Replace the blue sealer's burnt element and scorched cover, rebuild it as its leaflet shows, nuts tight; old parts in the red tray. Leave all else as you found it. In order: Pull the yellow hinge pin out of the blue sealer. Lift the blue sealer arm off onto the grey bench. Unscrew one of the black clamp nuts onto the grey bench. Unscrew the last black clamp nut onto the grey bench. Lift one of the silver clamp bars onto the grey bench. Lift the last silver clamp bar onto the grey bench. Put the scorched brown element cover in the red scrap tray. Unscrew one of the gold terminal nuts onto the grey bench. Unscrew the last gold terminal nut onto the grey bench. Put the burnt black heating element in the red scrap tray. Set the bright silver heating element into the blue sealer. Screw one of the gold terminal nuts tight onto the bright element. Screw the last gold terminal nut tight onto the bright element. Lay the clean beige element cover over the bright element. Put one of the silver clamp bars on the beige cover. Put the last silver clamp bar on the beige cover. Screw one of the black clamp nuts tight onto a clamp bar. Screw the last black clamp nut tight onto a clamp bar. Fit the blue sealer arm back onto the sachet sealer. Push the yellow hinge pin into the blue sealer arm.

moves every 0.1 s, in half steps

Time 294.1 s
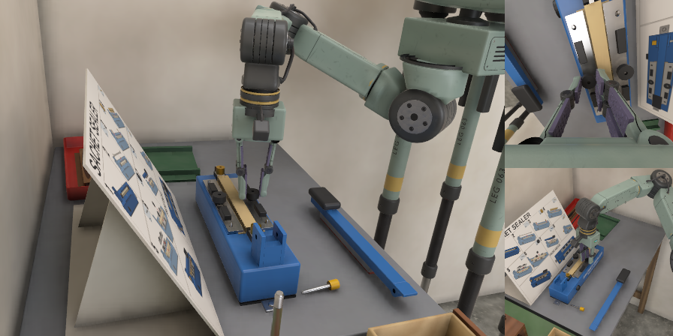C524 R503588431500600500400500506023e516531520

R497500500500620500500e501496499
R499500499501622501500e499502499
R497500500501618501500e501494499
R497500500500620500500e500500500
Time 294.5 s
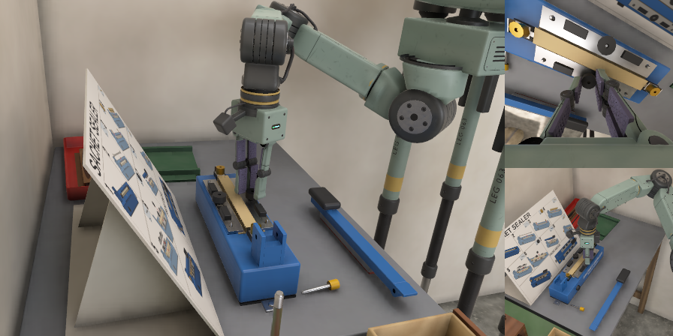C524 R503588431500600500434500575023e516531520

R497500500500620500500e499504501
R497500500501622501500e497504497
R497500500501618501500e500498497
R497500500501618501500e501496499
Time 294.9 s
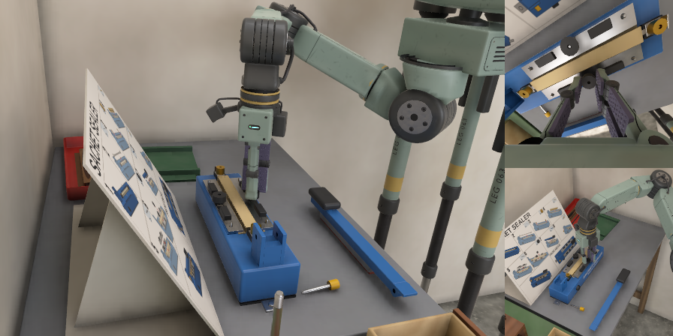C524 R503588431500600500526500597023e516532520

R497500500501620501500e500496497
R497500500501620501500e500496500
R497500500501620501500
R497500500500614500500
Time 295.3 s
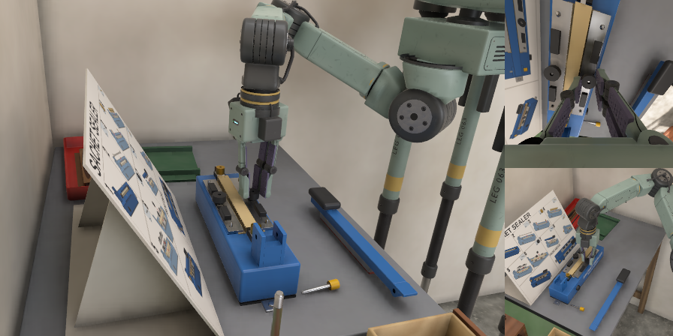C524 R503588431500600500591500542023e516529520

R499500501500572500500
R499500501500526500500
hold
hold
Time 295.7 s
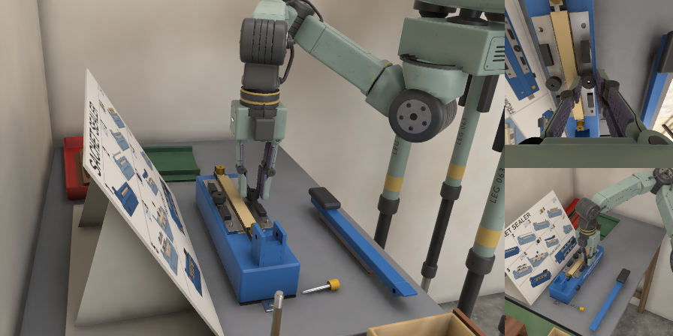C524 R503588431500600500598500522023e518525520

R499500501500450500510e487526498
R499500501500402500506
R499500499500382500500
R500500500500382500500e479548495
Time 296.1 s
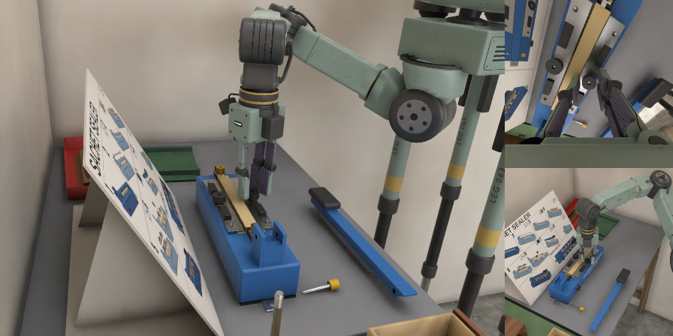C524 R503588431500600500562500578029e515532520

R501500499500380500500
R500500500500384500500
R500500500500384500500e490526496
R500500500500380500500e496512498
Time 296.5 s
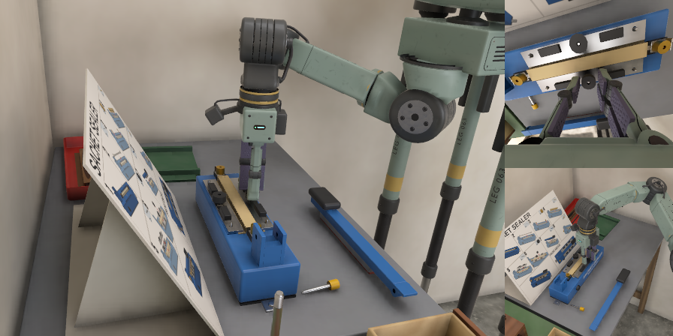C524 R503588431500600500480500598029e512541520

R500500500500378500500e496510498
R501500499500382500500e500496500
R500502500500384500500
R500500500500384500500e501496501
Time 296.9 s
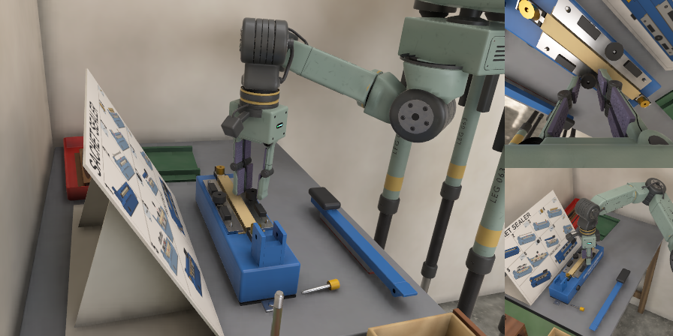C524 R503588431500600501417500556029e511542519

R500500500499382499500e501500501
R500498500500382500500e501498501
R500500500500382500500e500502500
R500500500500382500500e503492503
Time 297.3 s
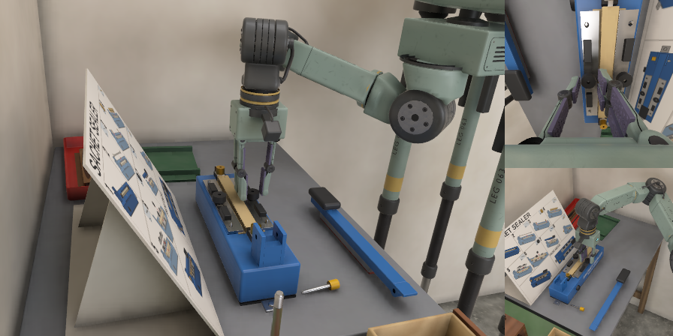C524 R503588431500600500407500462029e512542519

R500500500499382499500e501498501
R500500500499382499500e499504499
R500500500500380500500e500500500
R500500500500382500500
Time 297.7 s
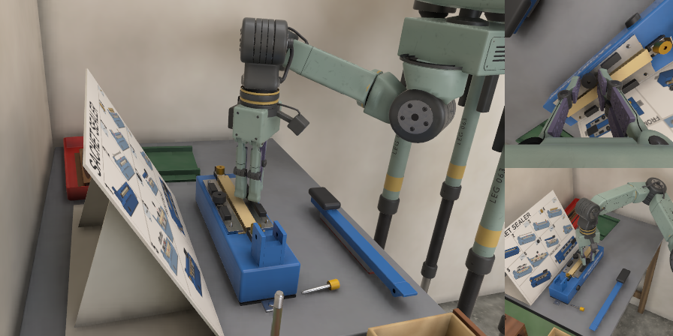C524 R503588431500600500470500405029e512542520

R500500500500382500500e501496501
R500500500500384500500
R500498500500382500500e501496501
R500500500499380499500e500500497
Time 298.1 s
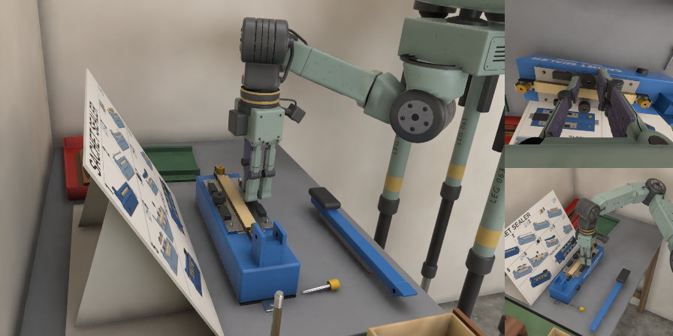C524 R503588431500600500554500416029e511542519

R499500501500382500500
R500500500500390500500
R500502500500428500500
hold
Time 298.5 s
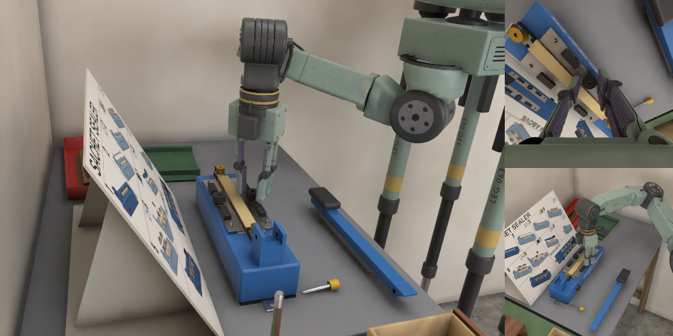C524 R503588431500600500593500464029e510547519

hold
hold
R500500500500548500490
R500500500500598500500e513462507
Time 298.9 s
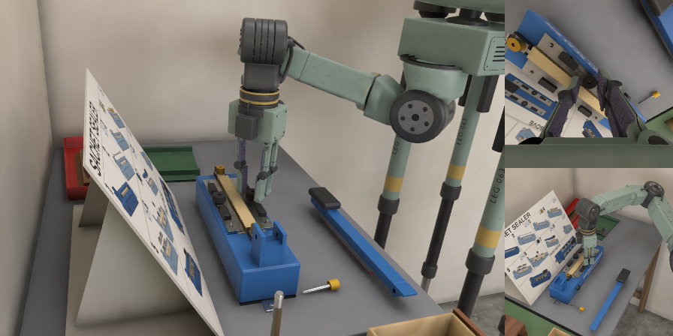C524 R503588431500600500588500452029e510546519

R500500500500618500500
R500500500500620500500
R500500500500620500500
R500500500500622500500
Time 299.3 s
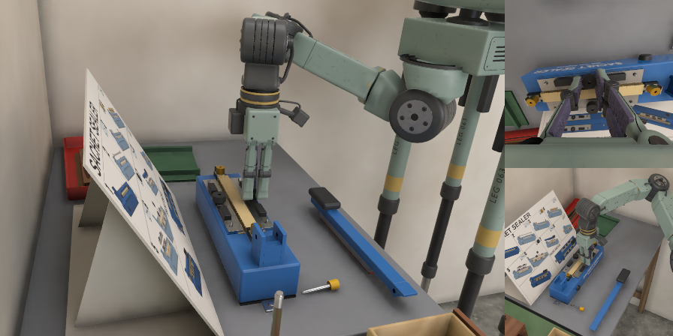C524 R503588431500600500520500402023e514537520

R499500499500620500493
R499500499500616500504e508478500
R499500499501616501500e499498496
R499498499501618501500e497502497
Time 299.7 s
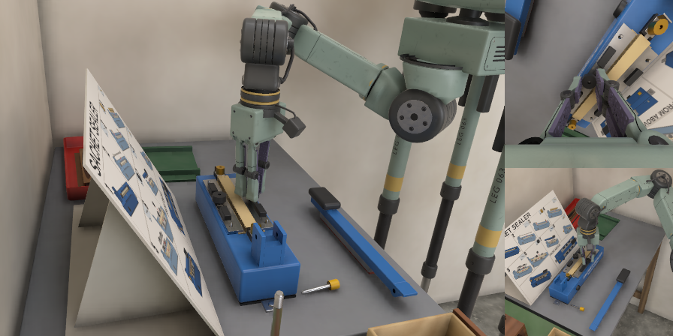C524 R503588431500600500429500429023e516532520

R499498499500622500500e500500500
R497498500500620500500e500500500
R497498500500620500500e500498497
R497498500501620501500e500496497
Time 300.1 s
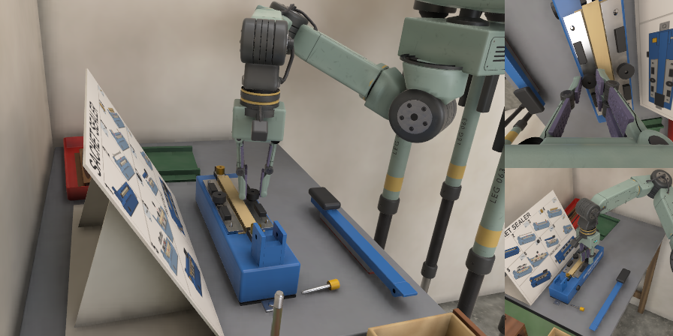C524 R504588431500600500400500499022e516531520

R497498500501618501500e496506496
R497498500501620501500e500498497
R497498500501618501500e500498500
R497498500501620501500e500496497
